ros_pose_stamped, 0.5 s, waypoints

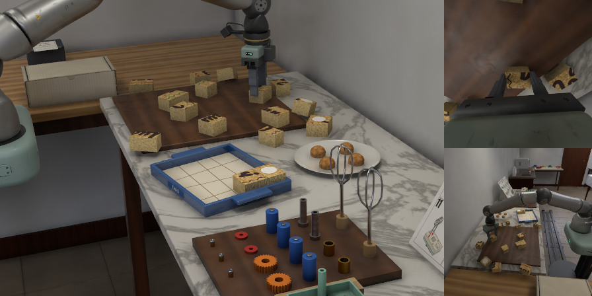R 722 144 848, 0 0 -100, 65 76 0, 50. Base. Camera 112 -1574 1441, 26 89 -38, 95 -30 -5
pose: {position: {x: 0.7223, y: 0.1437, z: 0.8480}, orientation: {x: 0.347, y: 0.938, z: 0.000, w: 0.001}}
gripper: {position: 0.0504}
base: {forward: 0.0000, left: 0.0000, turn_left: 0.000}

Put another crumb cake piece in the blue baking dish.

pose: {position: {x: 0.7125, y: 0.1243, z: 0.8830}, orientation: {x: 0.330, y: 0.944, z: -0.001, w: 0.001}}
gripper: {position: 0.0491}
base: {forward: 0.0000, left: -0.0001, turn_left: 0.000}
